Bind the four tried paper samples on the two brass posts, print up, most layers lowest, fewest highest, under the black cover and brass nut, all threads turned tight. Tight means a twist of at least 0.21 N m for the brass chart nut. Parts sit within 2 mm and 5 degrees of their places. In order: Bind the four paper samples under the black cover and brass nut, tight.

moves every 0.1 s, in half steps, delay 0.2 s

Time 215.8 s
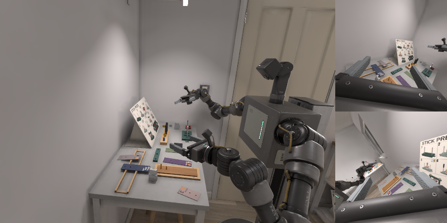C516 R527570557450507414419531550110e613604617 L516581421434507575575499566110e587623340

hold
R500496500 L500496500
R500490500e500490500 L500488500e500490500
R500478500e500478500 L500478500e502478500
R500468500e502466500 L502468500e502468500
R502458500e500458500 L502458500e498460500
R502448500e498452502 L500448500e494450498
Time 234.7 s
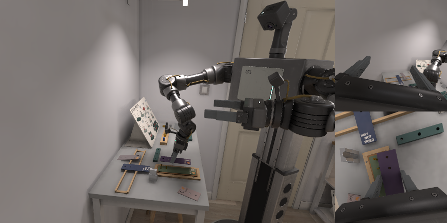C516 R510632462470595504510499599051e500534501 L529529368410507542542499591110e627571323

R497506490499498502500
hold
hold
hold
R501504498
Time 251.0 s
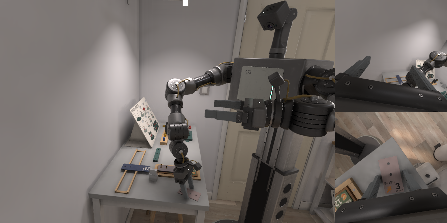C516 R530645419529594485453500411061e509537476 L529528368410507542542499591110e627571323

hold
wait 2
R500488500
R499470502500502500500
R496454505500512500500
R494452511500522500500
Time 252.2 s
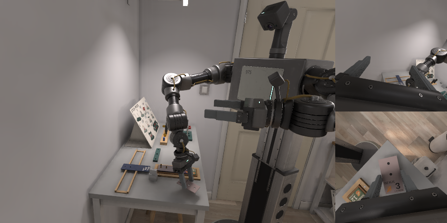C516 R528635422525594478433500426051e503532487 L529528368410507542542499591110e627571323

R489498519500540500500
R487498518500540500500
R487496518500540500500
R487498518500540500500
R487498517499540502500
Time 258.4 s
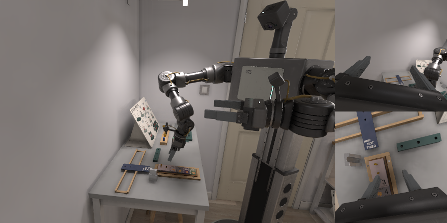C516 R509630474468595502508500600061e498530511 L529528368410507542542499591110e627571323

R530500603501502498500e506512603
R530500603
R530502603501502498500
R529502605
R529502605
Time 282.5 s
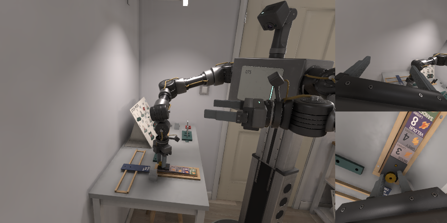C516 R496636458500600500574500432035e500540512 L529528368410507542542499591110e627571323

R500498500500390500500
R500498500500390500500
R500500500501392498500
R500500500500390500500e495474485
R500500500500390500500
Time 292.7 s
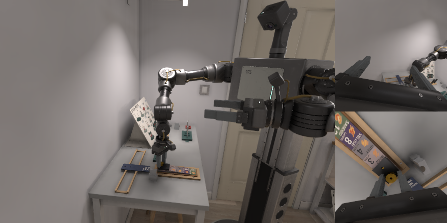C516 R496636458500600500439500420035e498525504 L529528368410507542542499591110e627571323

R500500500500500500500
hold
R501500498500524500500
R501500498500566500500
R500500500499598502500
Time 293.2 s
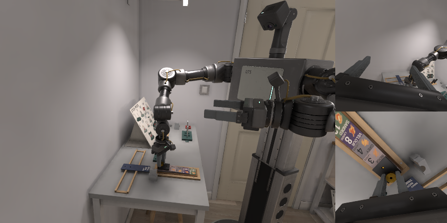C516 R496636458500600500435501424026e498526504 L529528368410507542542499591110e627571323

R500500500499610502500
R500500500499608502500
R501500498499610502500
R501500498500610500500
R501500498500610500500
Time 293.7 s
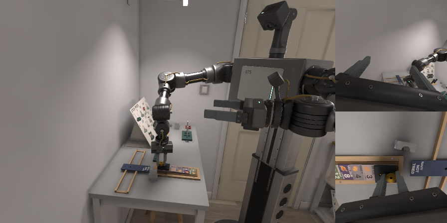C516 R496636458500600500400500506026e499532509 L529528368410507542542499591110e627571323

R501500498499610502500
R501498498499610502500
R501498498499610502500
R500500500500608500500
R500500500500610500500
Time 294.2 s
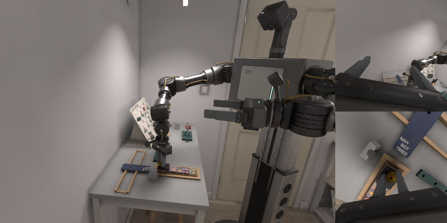C516 R496636458500600500449500586026e500539512 L529528368410507542542499591110e627571323

R501500498500610500500e503512503
R501498498500610500500e500500500
R501498498500610500500
R501498498500610500500e500498500
R503500499500612500500
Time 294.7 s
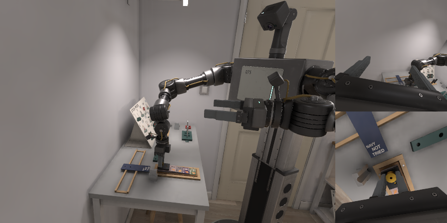C516 R496636458500600500543500590026e501543513 L529528368410507542542499591110e627571323

R500498500500610500500e498494499
R500500500500610500500e498496499
R500498500500608500500e497492497
R503498499500610500500
R503498499500610500500e500500500
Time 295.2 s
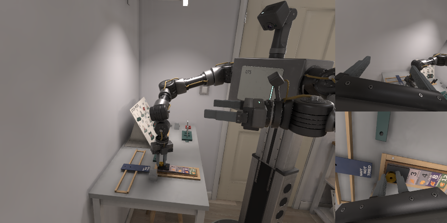C516 R496636458500600500599500513026e501542513 L529528368410507542542499591110e627571323

R502500501500612500500e500500500
R500498500500610500500e498492499
R500498500500610500500e501502503
R500498500500608500500
R500500500498608499500e506518507
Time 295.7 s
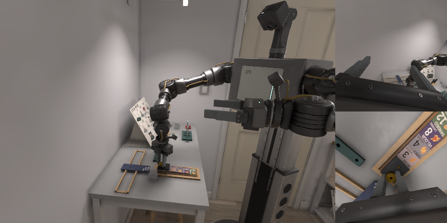C516 R496636458500600501566501425026e501542513 L529528368410507542542499591110e627571323

R500498500498586499500
R500498500500546500500
R503498499
hold
hold
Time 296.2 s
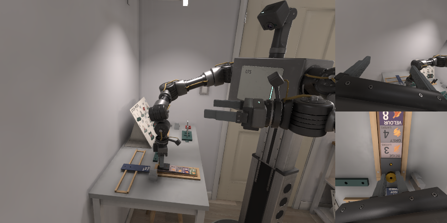C516 R496636458500600500513500401026e502545513 L529528368410507542542499591110e627571323

hold
R500498500498500499510
R500498500498500499509
hold
hold
R500500500500492500500
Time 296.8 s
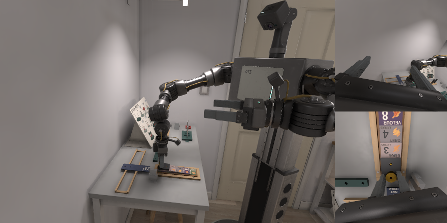C516 R496636458500600500513500401035e502545514 L529528368410507542542499591110e627571323

R500500500500456500500
R500500500500416500500
R500500500500394500500e492476493
R502500501500392500500
R500498500500390500500
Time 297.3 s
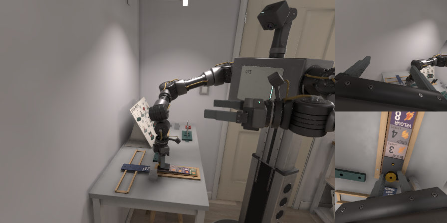C516 R496636458500600500550500413035e501543513 L529528368410507542542499591110e627571323

R499500502500390500500
R499500502500390500500e493472491
R502500501500390500500
R500498500500390500500
R500500500500390500500
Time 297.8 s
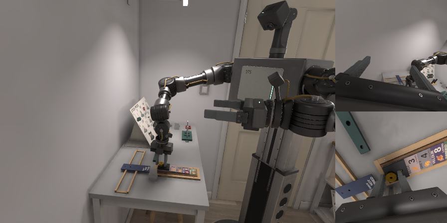C516 R496636458500600500600500494035e499536511 L529528368410507542542499591110e627571323

R500500500500390500500e495472485
R500500500500390500500
R500498500500390500500
R500498500500392500500
R500500500500390500500
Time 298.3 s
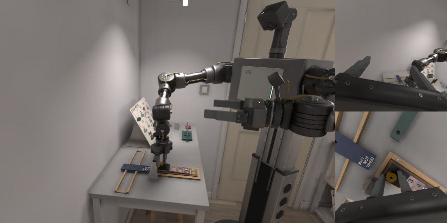C516 R496636458500600500561500580035e498530507 L529528368410507542542499591110e627571323

R500500500500390500500e499486491
R500500500500390500500
R500498500500390500500e500498500
R500500500500390500500e500504504
R501500503501390498500e500504500
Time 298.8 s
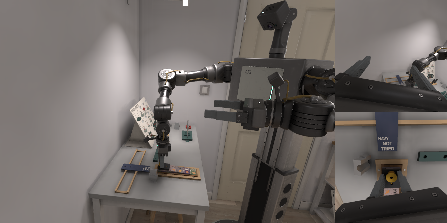C516 R496636458499600500467500595035e498526505 L529528368410507542542499591110e627571323

R500500500500390500500e500504500
R500500500500390500500
R500500500500390500500e500502500
R498498499500390500500
R502500501501390498500e500502504
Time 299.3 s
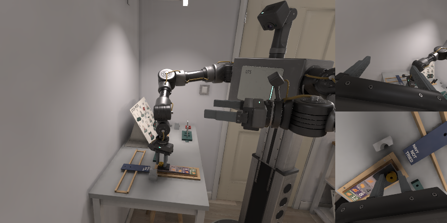C516 R496636458500600500403500526035e498526505 L529528368410507542542499591110e627571323

R500498500501392498500e500504504
R501500503501390498500
R498500499498398499500e499490491
R501500498498434499500
R500500500500472500500
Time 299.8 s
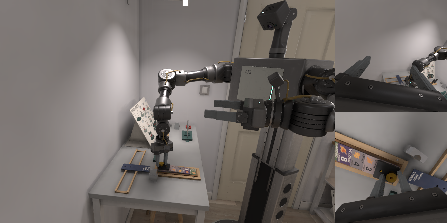C516 R496636458500600500425500434035e498526504 L529528368410507542542499591110e627571323

hold
R499500502500500500480
R500500500500502500500
hold
hold
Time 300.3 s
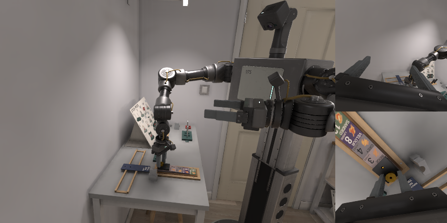C516 R496636458500600500440500420027e498525504 L529528368410507542542499591110e627571323

R500500500500508500500
R500500500500544500500
R501500498500584500500
R501500498499606502500
R501500498499610502500
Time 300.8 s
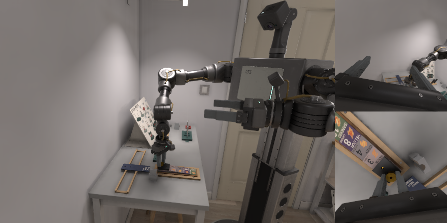C516 R496636458500600500425500434026e498527505 L529528368410507542542499591110e627571323

R501500498499608502500
R501500498500608500500
R501500498500610500500
R501500498499612502500
R501500498499612502500
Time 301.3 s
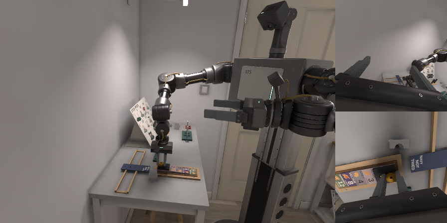C516 R496636458500600500403500525026e499534510 L529528368410507542542499591110e627571323

R501500498499610502500
R501500498499608502500e505518510
R500500500499608502500
R500500500500610500500
R500500500500610500500e503512503
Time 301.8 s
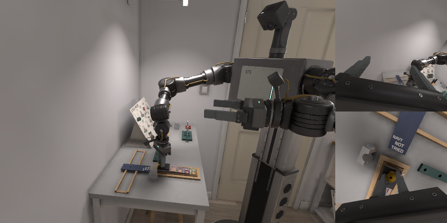C516 R496636458500600500468500595026e500540512 L529528368410507542542499591110e627571323

R500500500500612500500e500502500
R500500500500610500500
R500498500500608500500e501500498
R500498500500610500500e500498496
R501498498500610500500e498494495
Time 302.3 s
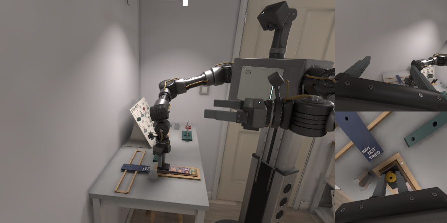C516 R496636458500600500561500580026e501543514 L529528368410507542542499591110e627571323

R503500499500612500500
R500498500500610500500e499498497
R500500500500608500500
R500498500500608500500e498492499
R502500501500610500500
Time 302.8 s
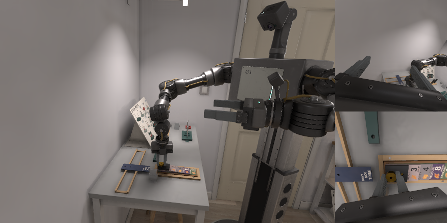C516 R496636458500600500600500494026e501543513 L529528368410507542542499591110e627571323

R500498500500612500500e498492499
R502500501500610500500
R500498500500610500500e501506503
R503500499500602500500
R500498500500568500500
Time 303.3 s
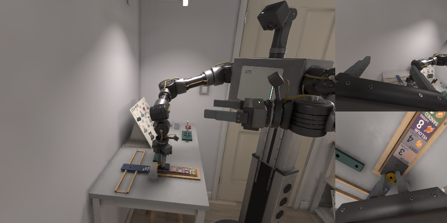C516 R496636458500600500551500414026e501543513 L529528368410507542542499591110e627571323

R500498500500528500500
hold
hold
hold
hold
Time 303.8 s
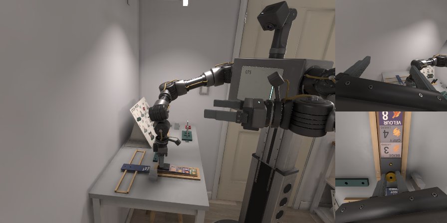C516 R496636458500600500513500401026e502545514 L529528368410507542542499591110e627571323

hold
hold
R503498499
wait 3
R500498500500500500510
R500498500500500500509
hold
hold
R500500500500476500500
R500500500500434500500
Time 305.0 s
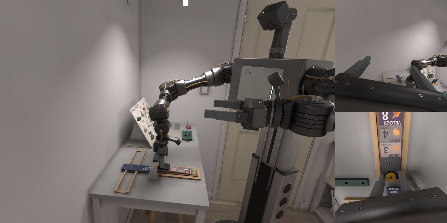C516 R496636458500600500513500401035e502545513 L529528368410507542542499591110e627571323

R500498500500404500500
R500498500500392500500e492472493
R500500500500390500500
R500500500498390499500
R502500501500390500500
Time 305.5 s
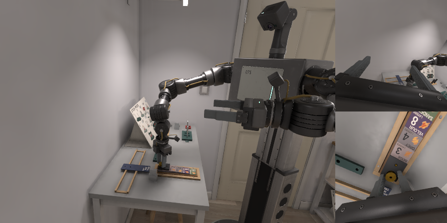C516 R496636458500600501573500432035e500540512 L529528368410507542542499591110e627571323

R499498502500390500500e493472489
R500500500500390500500
R500500500500390500500
R502500501500390500500
R500498500500390500500e495470485
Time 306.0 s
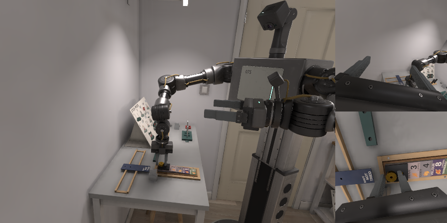C516 R496636458500600500597500523035e499534510 L529528368410507542542499591110e627571323

R500500500500392500500
R500498500500392500500
R500500500500390500500
R499498502500388500500e498486493
R499500502500390500500
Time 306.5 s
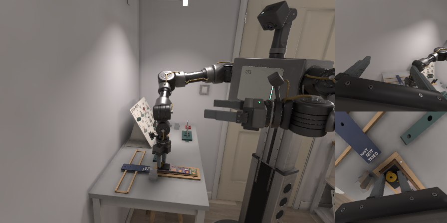C516 R496636458500600500535500594035e498528506 L529528368410507542542499591110e627571323

R500498500500392500500e500498500
R500500500500390500500e500502500
R502502501500390500500e500504500
R500500500500390500500e500504504
R500498500500392500500
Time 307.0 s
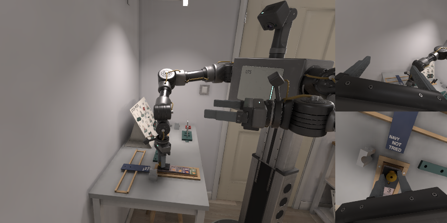C516 R496636458500600500441500581035e498527505 L529528368410507542542499591110e627571323

R500500500500390500500e500498500
R500500500500388500500e500498500
R502500501501412498500e500504500
R500498500500456500500
R500500500500488500500
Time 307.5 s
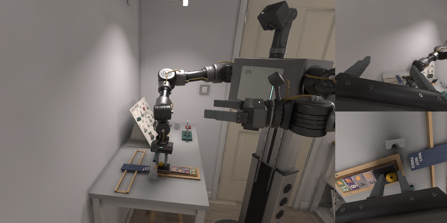C516 R496636458500600500400500497035e498527505 L529528368410507542542499591110e627571323

hold
R500500500500502500480
hold
R500500500500500500500
hold
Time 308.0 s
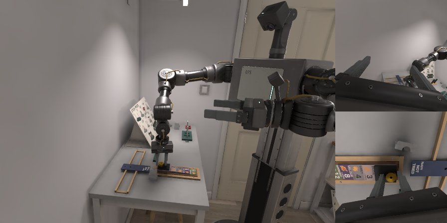C516 R496636458500600500401500487033e498527505 L529528368410507542542499591110e627571323

hold
hold
R500500500500524500500
R500500500500568500500
R500500500500600500500
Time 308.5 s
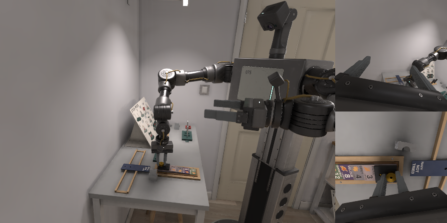C516 R496636458500600500400500492026e498527505 L529528368410507542542499591110e627571323

R500500500500610500500
R500500500500612500500
R500500500500612500500
R500500500500612500500
R500500500500614500500e505522510
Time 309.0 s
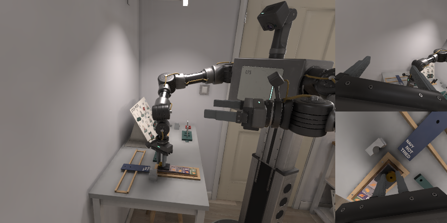C516 R496636458500600500435500576026e499534510 L529528368410507542542499591110e627571323

R503500499500612500500
R503500499500612500500
R501500498500612500500
R501500498500614500500
R501500498500612500500e504512501
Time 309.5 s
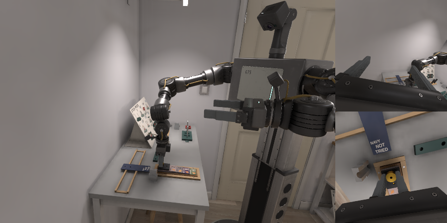C516 R496636458500600500531500595026e500540513 L529528368410507542542499591110e627571323

R501500498500612500500e501500498
R501500498500612500500e499496497
R501500498500612500500e499496497
R501500498500602500500
R501500498500582500500e501500498
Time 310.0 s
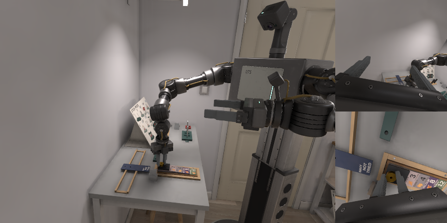C516 R496636458500600500597500526026e501542513 L529528369410507542542499591110e627571323

R501500498500568500500e499496497
R501500498500562500500
R501500498500548500500
R500500500500526500500
hold
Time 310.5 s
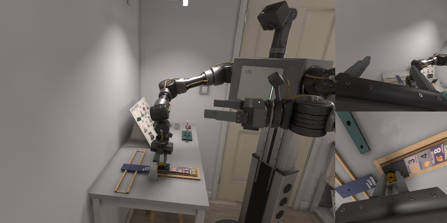C516 R496636458500600500595500468027e501542513 L529528368410507542542499591110e627571323

hold
hold
hold
R500500500500502500514
hold
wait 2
